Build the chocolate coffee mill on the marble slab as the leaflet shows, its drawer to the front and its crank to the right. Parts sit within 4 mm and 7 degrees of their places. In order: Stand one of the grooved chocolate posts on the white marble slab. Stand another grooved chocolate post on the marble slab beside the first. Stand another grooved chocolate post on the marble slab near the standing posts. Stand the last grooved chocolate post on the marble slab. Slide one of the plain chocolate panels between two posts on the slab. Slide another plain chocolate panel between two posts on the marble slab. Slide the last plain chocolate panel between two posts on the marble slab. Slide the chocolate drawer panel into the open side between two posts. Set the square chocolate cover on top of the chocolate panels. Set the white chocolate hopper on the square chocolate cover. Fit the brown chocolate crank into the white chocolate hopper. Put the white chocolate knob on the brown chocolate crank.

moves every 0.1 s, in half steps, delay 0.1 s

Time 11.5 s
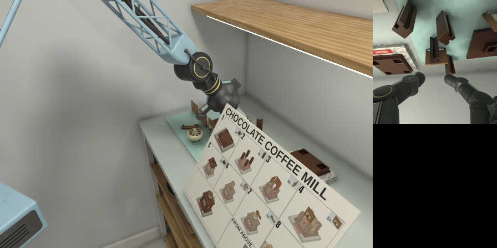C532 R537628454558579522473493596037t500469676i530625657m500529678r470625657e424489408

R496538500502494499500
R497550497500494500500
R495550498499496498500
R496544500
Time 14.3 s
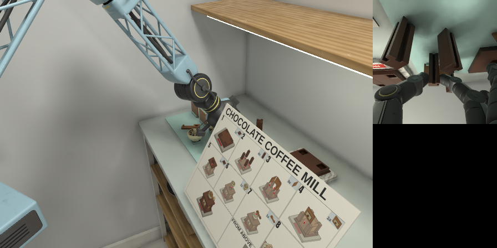C532 R536641454557579524469493595016t500477676i530602673m500517678r470602673e430494411

R531436471491500513500
R550432455484502518500i500495502r500495502
R571442443486502517500e538488434
R582462438493502510500e549502443
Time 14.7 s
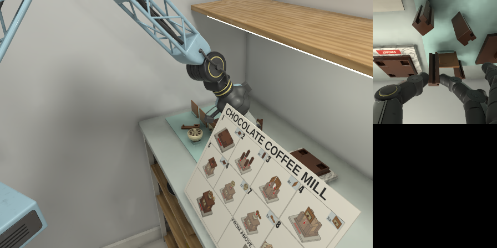C532 R543629447550585517470498595016t500477676i530597675m500517678r470597675e432490402

R590486437501502497500e558512445
R593506438508500488500e563520445
R594516442510496484500e567528441
R595514443511494486500e570530433
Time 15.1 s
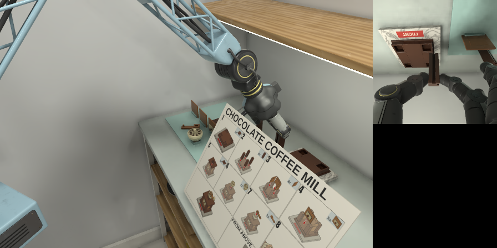C532 R562627434552583518471498596016t500477676i530595676m500517678r470595676e443492390

R593508444508492490500e573532423
R590504446505490491500e568534418
R576504454502490495500e557534423
R561504465503490497500e547532435
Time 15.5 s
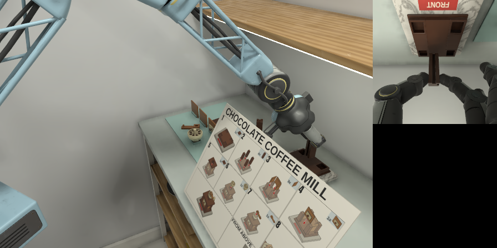C532 R581629423556579525465496594016t500477676i530595676m500517678r470595676e458498376

R537502479e529520458
Re511508482
hold
hold
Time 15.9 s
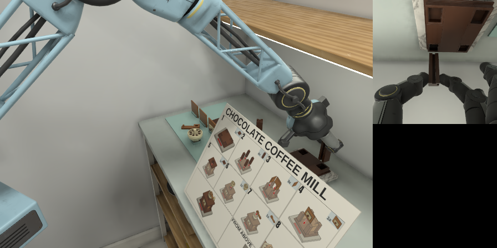C532 R588629419556578527462495592016t500477676i530595676m500517678r470595676e464503368

R497512499
R497524499500498500500
R497528499
R497526499
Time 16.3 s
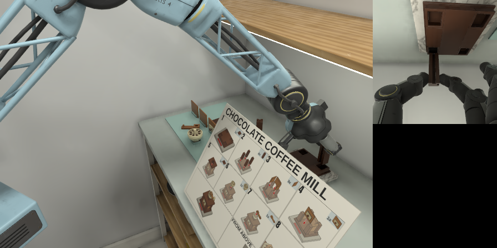C532 R587632419556578528461495592016t500477676i530595676m500517678r470595676e465504367

R497522499
R499518498
R499514498
R498514501
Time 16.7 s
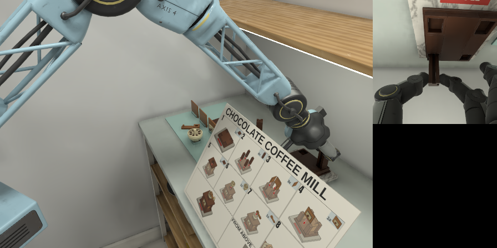C532 R587637419556578528461495592016t500477676i530595676m500517678r470595676e467506366

hold
R500504500
hold
hold
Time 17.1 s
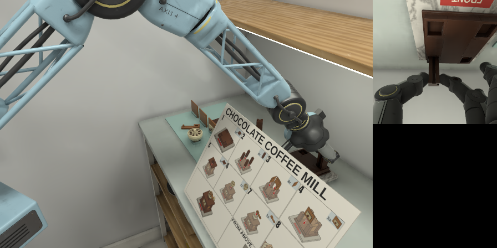C532 R587638419556578528461495592016t500477676i530595676m500517678r470595676e468507367

Rt500509497m500486495
Rt500503499m500495498
Rt500499500m500501500
hold
Rt500499500
Rt500499500m500500499
Rt500497500m500502500
Rt500494500i500510495m500508500r500510495
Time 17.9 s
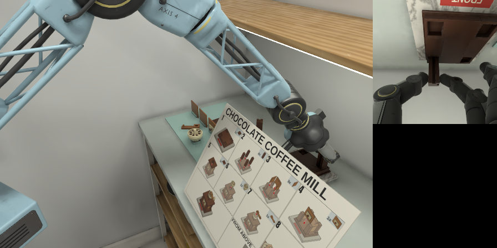C532 R587638419556578528461495592020t500475676i530595676m500519678r470595676e468507366

Ri500519489m500507500r500519489
Rt500498500i500520488r500520488
Rt500501500i500518488m500501500r500518488
Rt500502500i500512491r500512491
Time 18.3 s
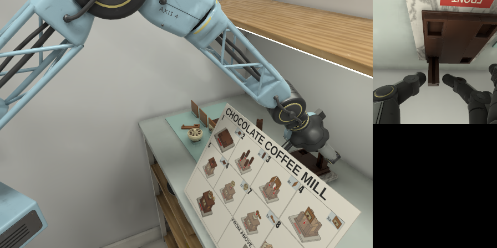C532 R587638419556578528461495592032t500470676i530611667m500526678r470611667e468507366

Ri500507494r500507494
Ri500504497r500504497
hold
R500496500i500501499r500501499
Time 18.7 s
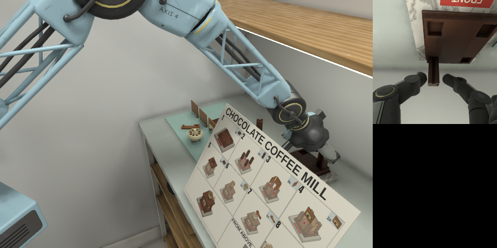C532 R587638419556578528461495592030t500472676i530624657m500526678r470624657e468507366

R500478500
R496458502499502498500t500498500m500502500
R481450502500508500500t500497500m500504500
R466458507498514501500t500497500m500503500
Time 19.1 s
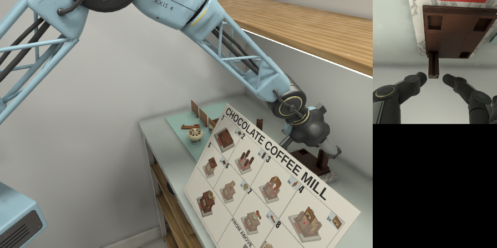C532 R586633419557578527462496592031t500471676i530624657m500526678r470624657e466505367

R456472509498518501500
R452484511498522501500
R451490509498522501500
R455494512497520499500
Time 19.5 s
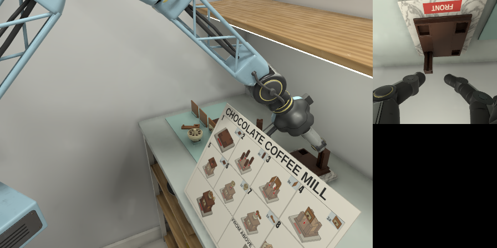C532 R577628421559578519474495597036t500469676i530624657m500529678r470624657e455497379

R461496516497520499500
R464498518497520499500e446500588
R465498520497520499500e445504587
R466500522496518500500e444512589
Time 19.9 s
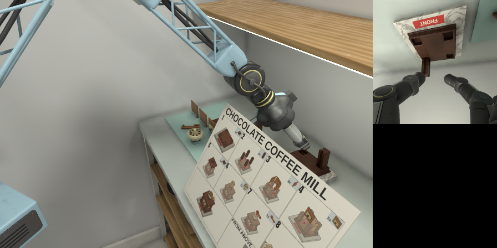C532 R569627424561578511488496599036t500469676i530624657m500529678r470624657e444495395

R469504528496518500500e444520594
R470506531496518500500e445528596
R470506531495520498500e443530592
R463506534495522498500
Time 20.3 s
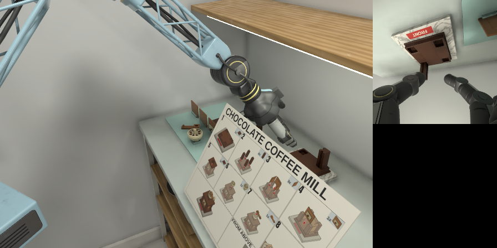C532 R562628429562578502500498600036t500469676i530624657m500529678r470624657e433497412

R453508537497526499500
R441508536500528500500e424534583
R429506528502532499500e418530575
R419506520505534498500
